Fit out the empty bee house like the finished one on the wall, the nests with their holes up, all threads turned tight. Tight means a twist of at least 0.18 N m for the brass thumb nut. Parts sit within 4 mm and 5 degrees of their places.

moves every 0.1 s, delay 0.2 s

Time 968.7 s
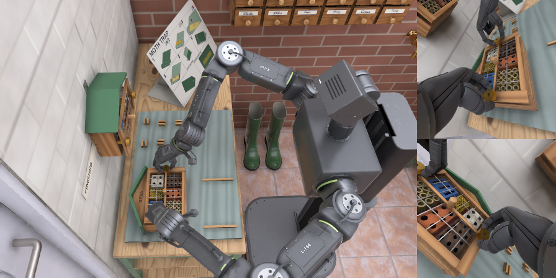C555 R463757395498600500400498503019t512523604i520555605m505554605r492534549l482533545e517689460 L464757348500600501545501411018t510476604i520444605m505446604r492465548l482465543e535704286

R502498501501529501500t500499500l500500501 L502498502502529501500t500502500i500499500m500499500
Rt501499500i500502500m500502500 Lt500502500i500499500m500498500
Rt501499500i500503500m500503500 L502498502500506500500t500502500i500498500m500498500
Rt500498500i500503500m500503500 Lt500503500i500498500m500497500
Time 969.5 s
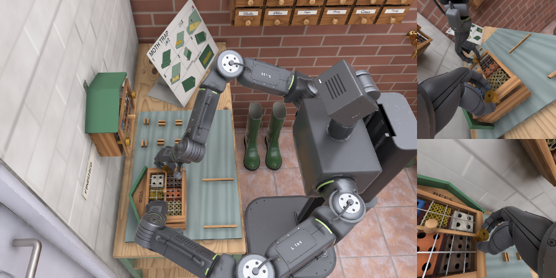C555 R463757395497600501410497544027t512519604i520560605m505559605r492534550l482533546e517684448 L464757348500600504503504400027t510481604i520441605m505442604r492466549l481465544e529709293

R500499501500481500500r500500503l500500502 L502500500499481500500t502500501m500499501r500500503l500500503
R500499501500462500500 L502499500499462500500i499499500r500499503
R501499501500447500500r500500502l501500501e508501542 L501499500499446500500t501500500m500499500r500500503l501501503
R502499501500439500500l501500501 L501498501500439501500l500500501
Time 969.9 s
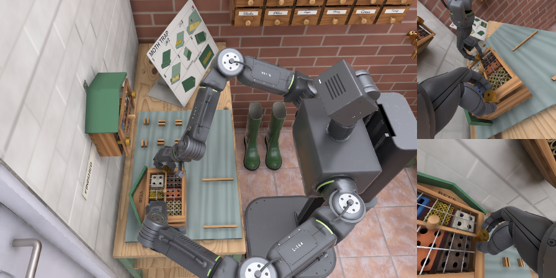C555 R463757395497600501404497526029t512519604i520560605m505560605r492534554l482533549e517684452 L464757348500600502523502403029t512481605i520440605m505440605r492466554l482466548e532707289

R502499502500438500500 L502498502501438501500l500500501
R502499501499439500500l500500501 L503498502502441501500l500500501e506471500
R500499501499442501500 L502498502502443501500
R499499500498443501500t500503500i500498500m500497500e499536525 L501498502501443502500t500497500i500504500m500503500
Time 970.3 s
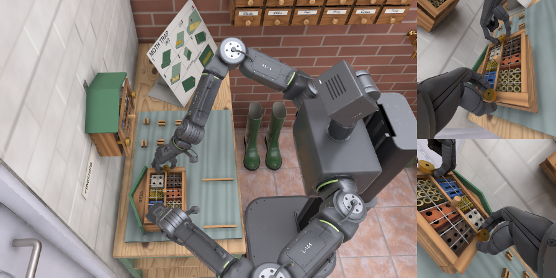C555 R464757395499600500409499459029t512519604i520560605m505560605r492534555l482533550e520685466 L465757348499600500579501439029t512481604i519440605m505440605r492467556l482467550e537697285

R498498499498442501500t500505500i500496500m500495500e496559522 L499497501501441502500t500496500i500505500m500505500
R499499501498441500500t500505500 L499498501500440502500t500496500i500505500m500505500
R500499502497448500500t500500499i500496500m500495500 L499498500500447502500t500496500i500501500m500505500
R501499501497460500500t499500499i500496500 L500498500499460502500t501500500i500501500m500501500
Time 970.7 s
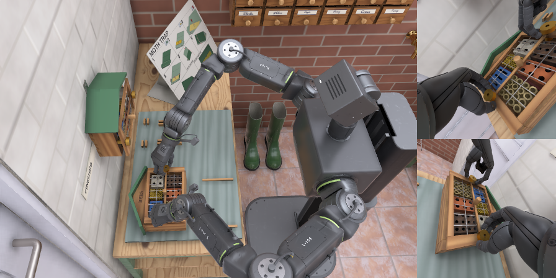C555 R463757394499600500445499416024t513520605i520557605m505556605r492534555l482533550e520694472 L465757348499600500600501491023t512479604i520443606m505443605r492467556l482467550e536693288

R502499500497487500500t500503500i500499500m500499500 L501499499499488501500t502494499i500503499m500502499r500500499l501500499e494497510
R502499500499517500500t500509499i500498499m500499499r500500499l500500499 L501499500499517500500t503489498i500505499m500504498r500500498l501500498
R502499501500540500500t501513497i499497499m500497498r500500497l500500498 L501499500500540500500t502487497i499506499m500505498r500500497
R502499500500553500500t501510498l501500498 L501499500500552500500l500500498e518504475
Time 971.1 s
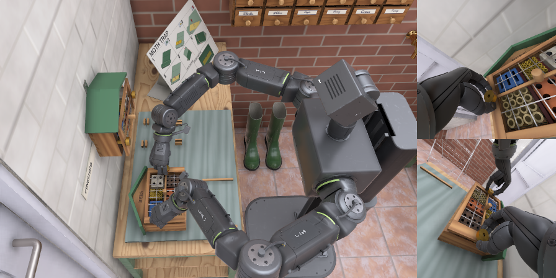C555 R463757395499600497479497402021t513521605i520555605m505554605r492534555l482533550e518707471 L464757348497600499596503527022t511479605i520445605m505446605r492467555l482467550e531692295

R502499499499557501500t502509498i499495499l501500498 L501499500501557500500t501487497i499507498m500506498r500500498l500500498
R502499499499558501500t502510497m500495498r500500498l501500498 L500499500501559500500r500500498
R502499500499559501500t503511497r500500498l500500498 L500499500501559501500i499508498r500500498l501500498
R501499500499560501500r500500498l500500498 L500498500501559501500r500500498
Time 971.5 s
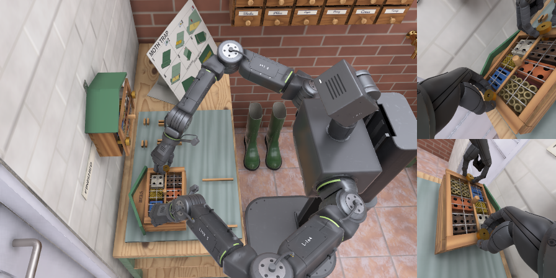C555 R463757395498600499424498435019t512523604i520556605m505554605r492534552l483533547e520694472 L465757348499600500593501463019t512477604i520445606m505446605r492467552l482467547e537693286

R501498500499561502500i499494498r500500498l500500498 L500499501502560501500
R500499499500563502500r500500498e488491451 L501499501502562501500r500500498l500500498
R501499499500560501500t502507499i499496499m500497499e491482441 L501499501502561501500t500492498i500505499m500504499l500500499
R501498500501549501500t500502500i500499500m500499500r500500501l500500501e496478446 L502498501502549501500t500498500i500501500m500501500r500500501l500500501
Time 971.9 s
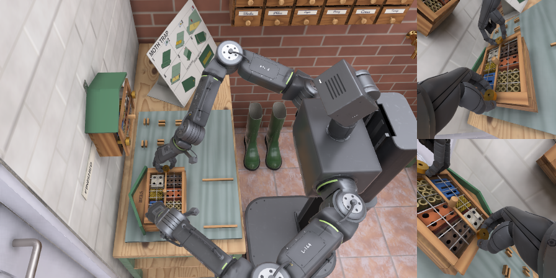C555 R463757395498600499401497489019t512523604i520556605m505554605r492534550l482533545e519691466 L464757348500600501557501418019t513477605i520445606m505446605r492467550l483467545e536700285

R501498500501534501500t500500499i500502500m500501500e500482458 L502499501502534501500t499501500i500499500m500499500
R501498501501519500500t501500499i500503500m500502500 L502499501501519500500t499501500i499499500m500498500r500500501
Rt501500500m500503500 Lt500502500i500498500
Rt501499500i500503500m500503500 L502499501500503500500t500503500i500498500m500498500
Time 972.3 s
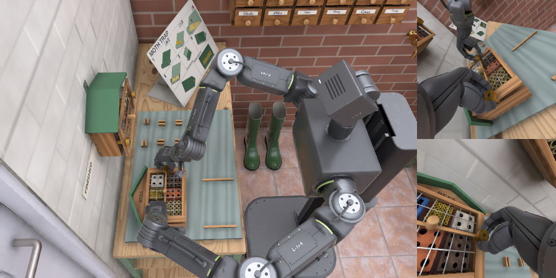C555 R463757395497600501408496540022t511521604i520556605m505555605r492533550l482533546e517685450 L464757348500600503508503400022t513478605i520443606m505445605r492467551l482467546e531708291

Rt501499500 Lt500504500i500497500m500497500
Rt501499500 L501499501t500502500
Rm500501500 Lm500498500r500500502l500500501
R502500500500498500500m500501500r500500501l500500501 L501499501500498500500i500500499
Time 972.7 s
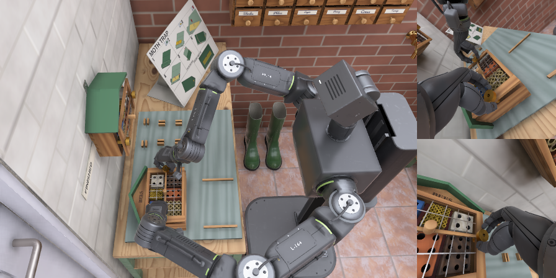C555 R463757395497600502410497544027t512519604i520560605m505558605r492534551l482533546e517684447 L464757348500600503503503400029t512482605i520439606m505441606r492467551l482467546e530709292

R502500500500491500500m500501500r500500503 L501499501500491500500m500499500l500500501
R501500501500480500500m500501500l500500503 L501499501499480501500r500500502l500500501
R501500501500465500500r499500503l500500503e504499529 L501499501499464501500l500500501e516486480
R501499501499452500500m500501500l500500501 L501499500499451500500l500500501
R502499501499443500500l500500501e508503543 L501498500500443500500r499500501l500500501
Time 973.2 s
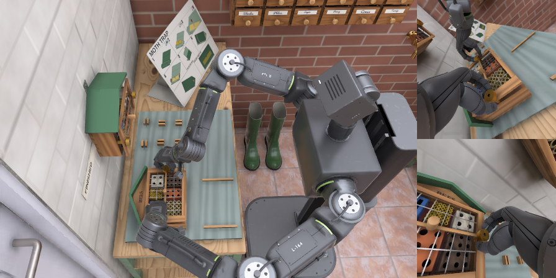C555 R463757395497600502407497536028t513519604i520560605m505559605r492533553l482533547e517684449 L464757348500600503512503401029t512482605i520440605m505440606r492467553l482467547e531709291

R502499501499440500500r500500501 L502498501501441501500l500500501
R501499502499440500500 L502498502501441501500r500499501l500500501
R501499501499441501500 L502499502502442501500l500500501e499465512
R499498500498442501500e500535527 L501498502501443501500r500499501l500500501
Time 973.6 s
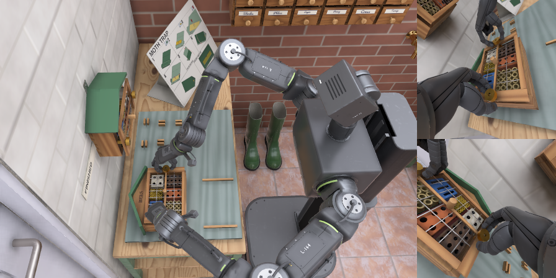C555 R463757395498600500405498470028t513519604i520560605m505560605r491533555l482533549e520685465 L464757348499600500572501430030t512482605i520440605m505440606r491467554l482467548e537696285

R498498500498443501500 L500498501501443502500
R498498501498442501500 L499497501500441502500
R499499501498442500500t500502500i500499500m500498500 L499498500500441502500t500497500i500502500m500503500
R501499500497448500500t500504500i500497500m500496500 L500498500499447502500t500494500i500504500m500506500e478495536
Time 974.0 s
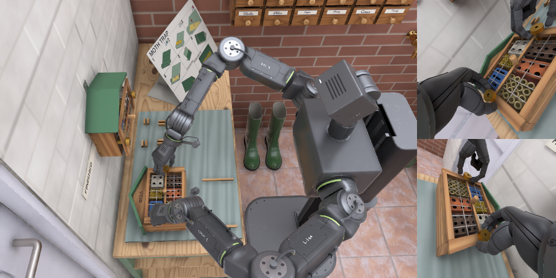C555 R463757395499600500442499418028t513519604i520560605m505560605r492533555l482533550e520697472 L465757348499600500599501487030t512482605i520440605m505440606r492466555l482467550e534689291

R502499500497457500500t500504500i500497500m500496500 L501498500499457501500t500494500i500504500
R503499499497472501500t500504500i500496500m500496500 L501498500499472501500t501499500i500505500m500506500
Rt500499500i500497500m500496500 L501499500i500505500
Ri500496500m500501500 Lt501494499i501500500m500502499
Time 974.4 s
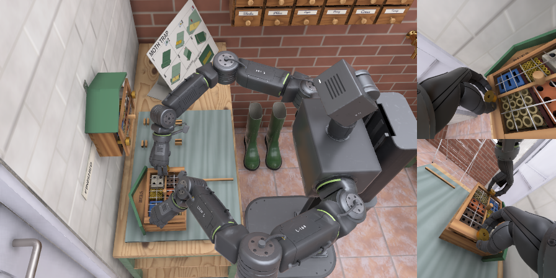C555 R463757395500600498490498401023t513521604i520557605m505557605r492533555l482533550e517707469 L464757348497600499592503538024t511480605i520443605m505445606r492466555l482467550e530688299

R501499500500498500500t500503499i500501500m501500500 Lt502486497i500502499m500504498r500500499l501500499
Rt501512498i499498500m500496499r500501499 Lt502479494i499505498m500507497r500500497l501500498
Rt501516496i499496499m500493498r500500497l501500498 Lt502478493i499507498m500509496
Ri499494499 Ll500500498
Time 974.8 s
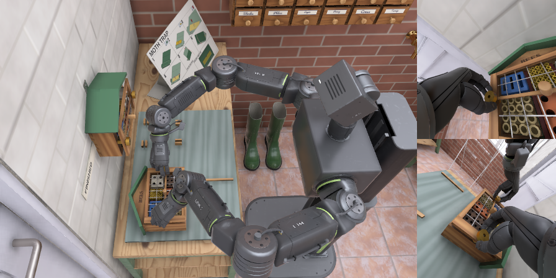C555 R463757395500600496503496400022t513521604i520556605m505556605r492533555l482533550e516709467 L464757348497600498587504550020t512479605i520446605m505447606r492466555l482467549e528688302

R501499499501504500500t501514496i499493498m500493497r500500498 L500499500500503500500i499507498r500500498l500500498
R501499499501511500500m500492497r500500498l501500498 L500499500500510500500m499509496r500500498
R501499499501520500500t502515496r500500498e504488510 L500499500500519500500r500500498l500499498
R501499499500528500500r500500498l500500498 L500499499500528500500
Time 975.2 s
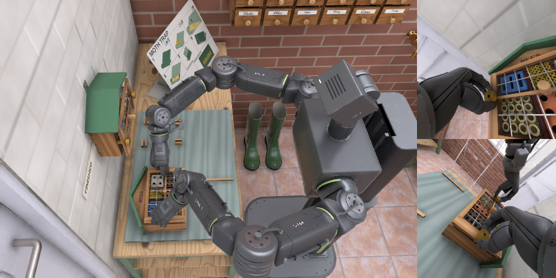C555 R463757395500600496501496400020t512523604i520555605m506555605r492534552l482533548e517709468 L464757348497600498588503548019t512478605i520447605m506447605r492466552l482467546e528688301

R501499499500533500500m499493498r500500498l500500498 L500499499500534500500r500500498l500499498e513503477
R501499500500536500500r500500498 L500499499500537500500
R501499500500537501500 L500499500501537500500
R501499500499537501500t502519495i499493498m500492497r500501498l500501499 L500499500501537500500r500499498l500499499
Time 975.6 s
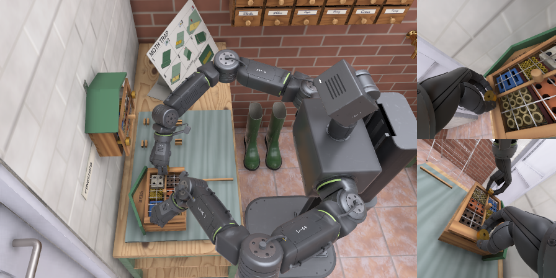C555 R463757395499600497470497404020t512522604i519554605m505554605r492533550l482533545e519702472 L464757348497600499598503520018t512478605i520446605m505447605r492466550l482466544e532688294

R501499500499537500500t502520494i499492498e505462490 L500499500501538500500e511505483
R501499500499537500500l500501499 L500499500500538501500
R501499500499538500500r500501499 L500499500500538501500
R501499500500538500500l500501499 L500499500501537501500
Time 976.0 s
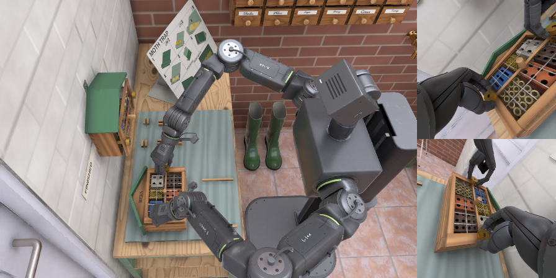C555 R463757395498600498434497425019t512522605i519554605m506554605r492534548l482534544e521690471 L464757348498600500597502477018t512477605i520446605m505447605r492465548l482465543e536690288

R501499500500538500500 L500499500501537501500t500480494r500499499
R500499500500538500500 L500499500501537501500
R500499500500538500500t504519494i499492497m499491496r499501500 L500499500500538500500
R501499500500538501500e494495473 L500499501500538500500
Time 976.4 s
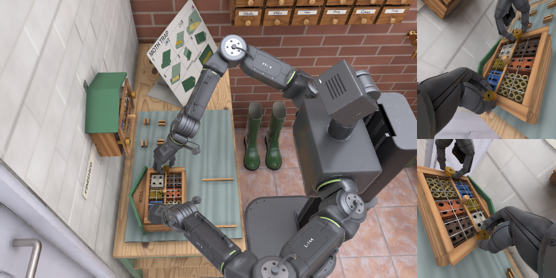C555 R463757395498600499409497459019t512523604i520555605m506554605r492535547l482535543e520684465 L464757348498600501579503439018t513477605i520446605m505447605r492465547l482464543e537695285

R501499500500538501500 L500499501501538500500
R501499500500538500500 L501499501501538500500
R501499500500538500500 L502499501501538500500
R501499501500538500500e494501466 L502499501501538500500t499481493r499499500e482515522
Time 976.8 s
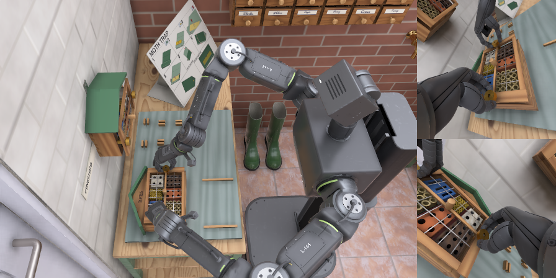C555 R463757395497600500400497500019t512523605i520554605m505554605r491536547l482535543e518683457 L464757348499600502547502412018t513477605i520446605m505447605r492464547l482464543e535704286

R501499501501533500500 L502499501501533500500
R502499501501522500500
L502499502500511501500
hold
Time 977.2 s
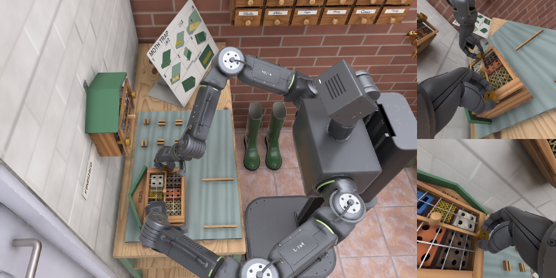C555 R463757395497600501408497539019t512523605i520554605m505554605r491536547l482535543e517683447 L464757348500600503509503400018t512477604i520446605m505446605r491464547l482464543e530708292

R502499501
hold
Rt503515496i499494499m500492497 L502498501500499500500t500485496i499506498m500508497
R502498501500496500500t501506499i500498500m500497499 L501498501500496500500t500494499i500502499m500503499
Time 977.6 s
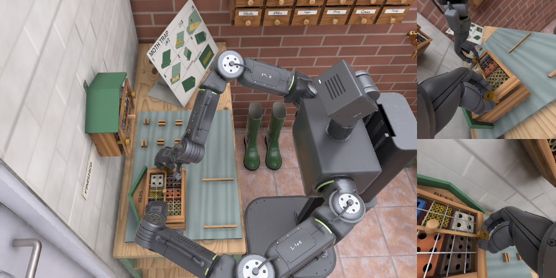C555 R463757395497600502410497544019t512523604i520554605m505555605r491536547l482535543e517683446 L464757348499600504503504400018t511477604i520446605m505446605r491464547l482464543e529708292

R502498502500492500500t500499500i500501500m500501500 L501498501499492500500t500501500i500499500m500499500
R501498502499486500500t500499500 L501498501499486500500i500499500m500499500
R501499502499480500500t500498500i500501500m500501500 L501499501500480500500t500501500i500498500m500498500
R501499501500468500500t500498500i500502500m500502500e504500526 L501499500500468500500t500502500i500497500m500498500e513487484
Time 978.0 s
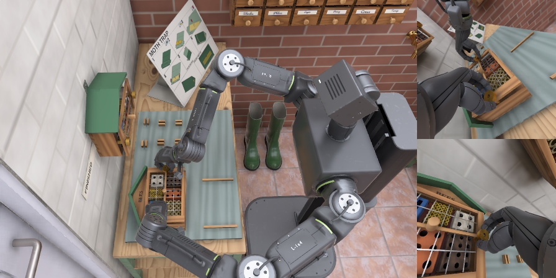C555 R463757395497600501407497537023t512521605i520556605m505556606r491536547l482535543e517683449 L464757348499600503511503401022t511479605i520444605m505445606r491464547l482464543e530707291

R501499501500456500500t500497500i500503500m500503500 L501499500500456500500t500503500i500496500m500496500
R501499501500448500500m500503500e508504539 L501499500500447500500i500498500
R501499501499444500500t500499500r500499504l500499501 L502498501500444500500t501501500i500499500r500500502l500501501
R501499501499442500500i500501500r500499503l500498504 L503498502501443500500r500502505l501502503
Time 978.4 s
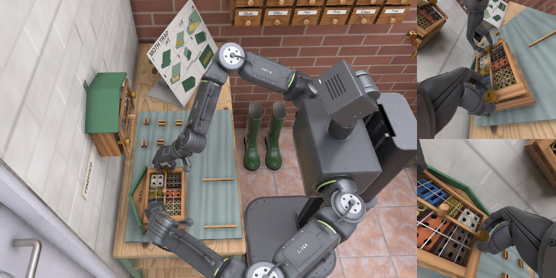C555 R463757395498600501400498495028t512518605i520559605m506559606r491536547l482535543e519683459 L464757348499600501552502415028t511481604i520441605m505441606r491464547l482464543e536701286

R501499501499441500500r501498504l500499503 L502498502501442500500t502500500r500501503l501503504e500469510
R500498501498442501500r500499504e500532527 L501498501501442501500t501500500i500499500r500501505l500501504
R498498500498443501500r500500504l501500501 L499498501501442502500r500501504
R498498501498444501500l500500501 L499498500500442503500l500500502
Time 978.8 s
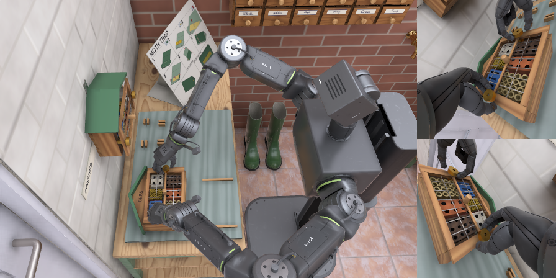C555 R464757395499600500424499435029t512518605i520560605m506560606r492534552l481533546e521688469 L465757348500600500593501464029t512482604i520441605m505440606r491465552l482467547e537690288

R499499501497443500500t500503500i500499500m500498500r500500502l501499504 L499498500500442502500t500498500i499501500m500503499r500500502l501500502
R501499500497448500500t500506500i500495500m500494500 L500498500499448502500t500495500i499504500m500506499
R502499500497456500500t500506500 L501498500499457501500t500495500e481497532
R503499499498471501500t500506500i500495500m500494500 L501499500499472501500t501500500i500504500m500504500
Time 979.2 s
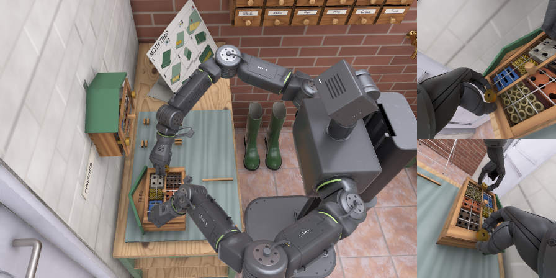C555 R463757395500600498477498403025t512521605i520558605m506558606r492534555l482532549e518704471 L464757348498600500596502526025t512480605i520441605m505443605r491466555l482467550e531688296

Rt500503499i500499500m500498499 L502499500499485500500i500504500m500501500
Rt500510497i499496499m500496498r500500499l500501499 Lt501500500i500504500m500499500
R502499500500498500500t501515495i499495498m500494497r500500497l500500498 Lt500496499i500499500m500501500
Rt500516495i499494498 L502500500500499500500t501489498i500503499m500505499r500500499l500500499
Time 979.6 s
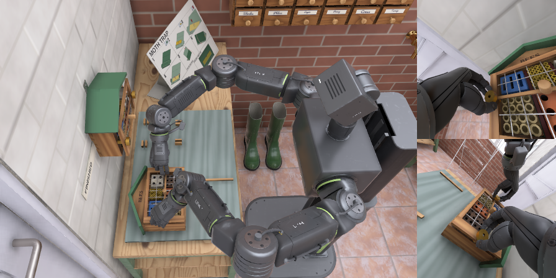C555 R463757395500600496502496400021t513521605i520555606m505554606r492534556l482532550e516708467 L464757348497600499588503548022t513480605i520445605m505446605r491466555l482467550e528687301

Rt500517495i499494498m500493497l501500498 Lt501487497i499504498m500506498r500500497l500500498
Rt500518495i499492498m499492497r500500498l501500498 Lt501488497i499506498
Rt500519494m499491496r500500498 L501499500t501487497m500506498l501500498
Rr500500498l500500498 Lr500500498l501499498
